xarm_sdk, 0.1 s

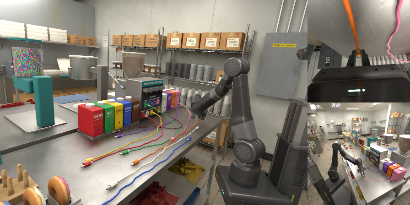R 229 -463 40, -36 -60 -71, 86 -52 0, 16. Base. Camera 508 891 471, 7 -97 -25, -99 -9 7
arm.set_servo_cartesian([229.4, -463.0, 40.2, -180.0, 44.8, 59.0])
arm.set_gripper_position(126)
base.move(0.0, 0.0, 0.0)

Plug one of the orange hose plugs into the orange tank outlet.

arm.set_servo_cartesian([236.0, -473.6, 86.4, -180.0, 45.3, 64.4])
arm.set_gripper_position(3)
